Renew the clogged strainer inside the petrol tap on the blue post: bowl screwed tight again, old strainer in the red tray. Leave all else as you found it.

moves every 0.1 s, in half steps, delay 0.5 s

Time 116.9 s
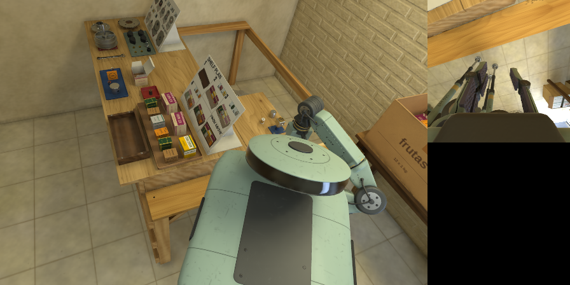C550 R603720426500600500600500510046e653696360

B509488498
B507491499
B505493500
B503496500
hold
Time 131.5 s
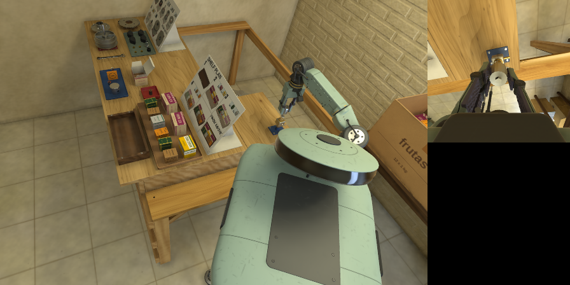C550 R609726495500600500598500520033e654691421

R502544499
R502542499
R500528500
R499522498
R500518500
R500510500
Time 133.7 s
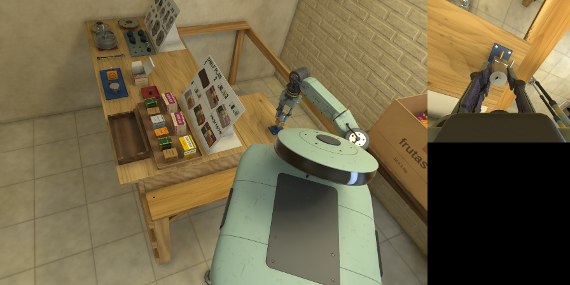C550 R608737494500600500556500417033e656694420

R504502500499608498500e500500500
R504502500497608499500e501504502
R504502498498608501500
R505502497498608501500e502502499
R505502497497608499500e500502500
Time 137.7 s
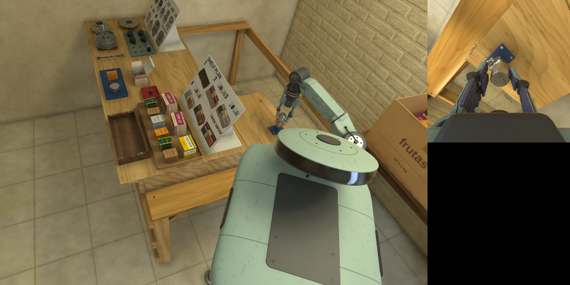C550 R609738494500600499402500519043e658702423

R500502500500396500500
R502500499500398500500e501496497
R500500500500398500500e500494496
R500498500500398500500
R500500500500396500500e500500500
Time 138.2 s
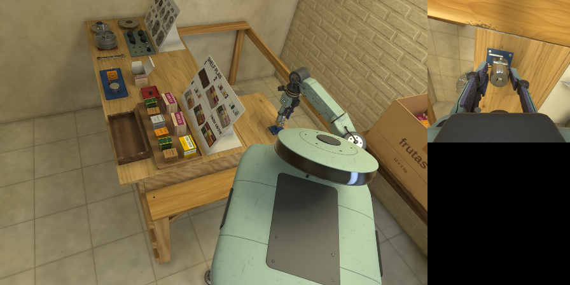C550 R609738495500600500430500429043e658703423

R500502500500396500500e499494498
R499498498500398500500e501504502
R498500501500396500500e500500500
R501502502500396500500
R500500500500398500500e500500500
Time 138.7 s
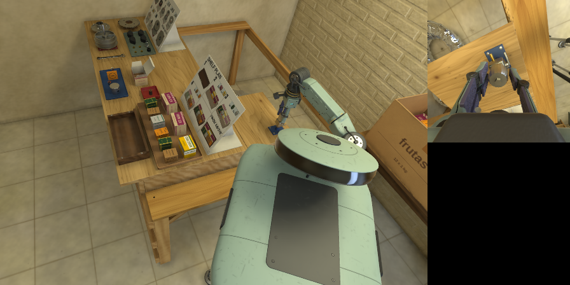C550 R609738495500600500520500402043e658703423

R500500500498398501500e498492496
R500498500500396500500
R500500500500396500500
R500502500500404500500
R500500500500442500500
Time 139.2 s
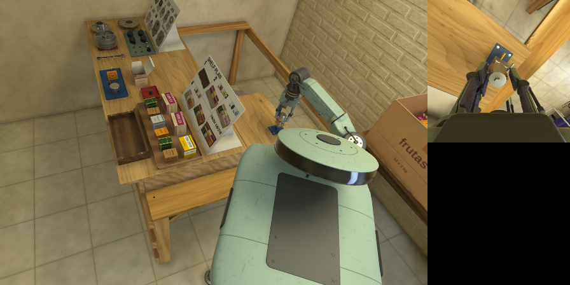C550 R609738495500600500592500461043e658703423

R500500500500480500500
R500500500
hold
R500500500500502500483
R500500500500506500500
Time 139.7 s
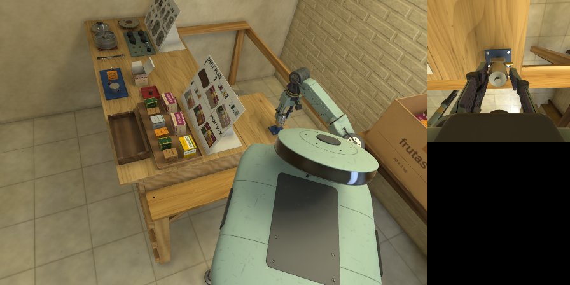C550 R609738494500600500591500542043e658707425

R500500500500518500500
R500500500500554500500
R502500499500590500500
R502500499500608500500
R502500499499612498491e495462485
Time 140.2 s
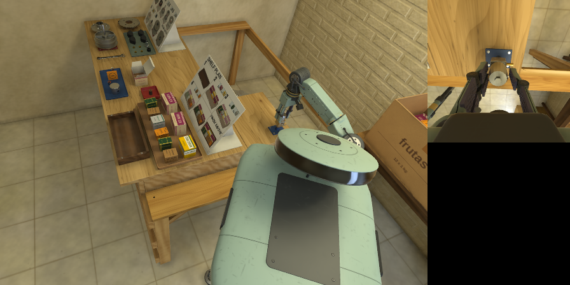C550 R609738494500600500591500542038e658707425

R503500501499610498500
R503500501500610500500
R503500501500610500500
R503500501499608498500
R504500500499610498500e495486494
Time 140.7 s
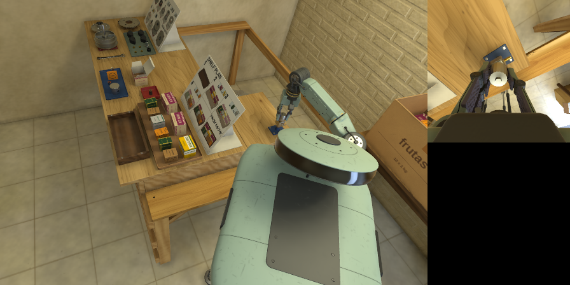C550 R609738494500600500594500465033e658701422

R504500500499610498500e499498498
R504500500499612498500e501502502
R504500500499610498500e500498500
R504500500499610498500e500502500
R504500500499610498500e499498498
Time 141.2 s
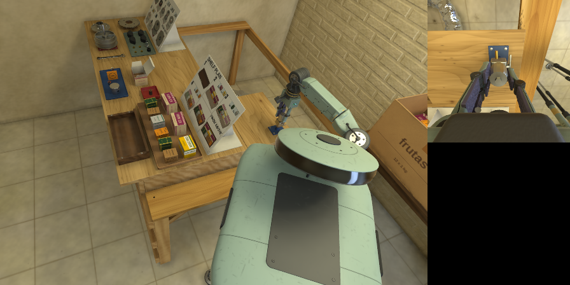C550 R608738495499600500519500402033e656694419

R504500498497610499500e500502500
R505500497498612501500e500498500
R505500497498610501500e503504501
R505500497497610499500e500500500
R504500498497612499500e501504502
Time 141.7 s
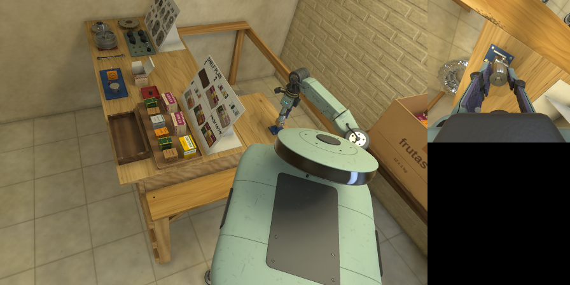C550 R608738495500600500425500434033e656694419

R504500498500610500500
R503500496500612500500e501498497
R503500496498610501500e499498498
R503500496498610501500e501506502
R503500496499612498500e500500500
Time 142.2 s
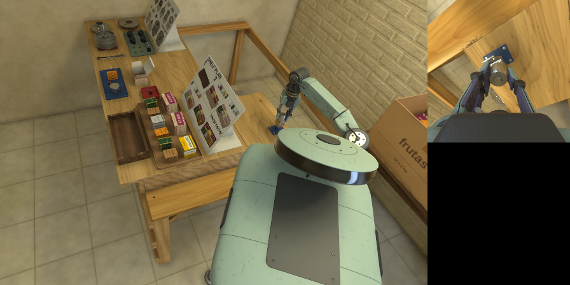C550 R608738495500600500405500531033e656694420

R503500496499608498500e501504502
R503500496498610501500
R503500496498610501500e493478490
R501500497497602499500
R502500499497564499500
